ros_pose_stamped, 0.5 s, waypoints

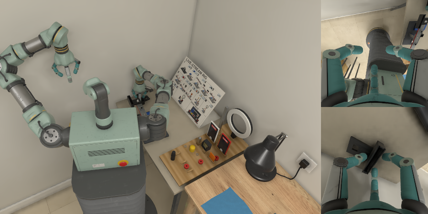R 628 -206 34, 0 0 -100, -41 91 0, 42, tips 0 -29 146, 25 15 146, -25 15 147. L 364 171 490, -1 0 -100, 69 -72 -1, 59, tips 0 38 139, 32 -19 139, -32 -19 139. Base. Camera -661 -75 1340, 67 -15 -73, -16 -99 6
right_pose: {position: {x: 0.6284, y: -0.2063, z: 0.0344}, orientation: {x: -0.210, y: 0.978, z: 0.001, w: 0.000}}
right_gripper: {position: 0.0419}
right_thumb: {thumb_x: 0.0000, thumb_y: -0.0290, thumb_z: 0.1465}
right_index: {index_x: 0.0247, index_y: 0.0146, index_z: 0.1463}
right_middle: {middle_x: -0.0252, middle_y: 0.0147, middle_z: 0.1468}
left_pose: {position: {x: 0.3637, y: 0.1707, z: 0.4898}, orientation: {x: -0.928, y: -0.372, z: 0.005, w: 0.001}}
left_gripper: {position: 0.0590}
left_thumb: {thumb_x: 0.0000, thumb_y: 0.0376, thumb_z: 0.1394}
left_index: {index_x: 0.0322, index_y: -0.0193, index_z: 0.1386}
left_middle: {middle_x: -0.0322, middle_y: -0.0190, middle_z: 0.1394}
base: {forward: 0.0000, left: 0.0000, turn_left: 0.000}

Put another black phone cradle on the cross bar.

right_pose: {position: {x: 0.6282, y: -0.2058, z: 0.0328}, orientation: {x: -0.210, y: 0.978, z: 0.001, w: 0.001}}
right_gripper: {position: 0.0314}
right_thumb: {thumb_x: 0.0000, thumb_y: -0.0240, thumb_z: 0.1465}
right_index: {index_x: 0.0203, index_y: 0.0124, index_z: 0.1463}
right_middle: {middle_x: -0.0202, middle_y: 0.0117, middle_z: 0.1468}
left_pose: {position: {x: 0.3636, y: 0.1706, z: 0.4898}, orientation: {x: -0.928, y: -0.372, z: 0.005, w: 0.001}}
left_gripper: {position: 0.0593}
left_thumb: {thumb_x: 0.0000, thumb_y: 0.0377, thumb_z: 0.1396}
left_index: {index_x: 0.0325, index_y: -0.0194, index_z: 0.1387}
left_middle: {middle_x: -0.0320, middle_y: -0.0192, middle_z: 0.1395}
